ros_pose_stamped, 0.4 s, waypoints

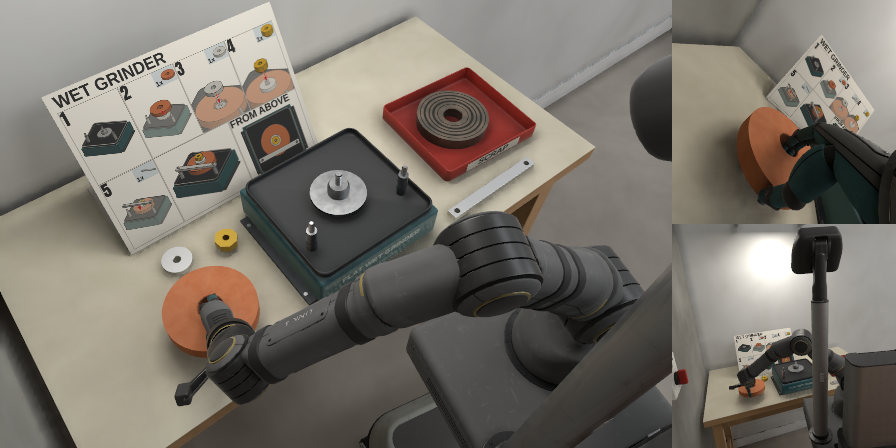R 288 457 58, 17 -1 -98, 98 -3 17, 49, tips 12 9 105, 19 70 105, 7 71 105. Base. Camera -126 464 881, 52 -25 -81, -42 -91 2
pose: {position: {x: 0.2881, y: 0.4568, z: 0.0580}, orientation: {x: 0.716, y: 0.693, z: 0.059, w: 0.065}}
gripper: {position: 0.0488}
thumb: {thumb_x: 0.0124, thumb_y: 0.0090, thumb_z: 0.1046}
index: {index_x: 0.0195, index_y: 0.0702, index_z: 0.1054}
middle: {middle_x: 0.0066, middle_y: 0.0705, middle_z: 0.1053}
base: {forward: 0.0000, left: 0.0000, turn_left: 0.000}

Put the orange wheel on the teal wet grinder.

pose: {position: {x: 0.3100, y: 0.4452, z: 0.0781}, orientation: {x: 0.694, y: 0.713, z: 0.069, w: 0.069}}
gripper: {position: 0.0339}
thumb: {thumb_x: 0.0166, thumb_y: 0.0520, thumb_z: 0.0902}
index: {index_x: 0.0184, index_y: 0.0480, index_z: 0.1013}
middle: {middle_x: 0.0049, middle_y: 0.0494, middle_z: 0.0991}
base: {forward: 0.0000, left: -0.0001, turn_left: 0.000}
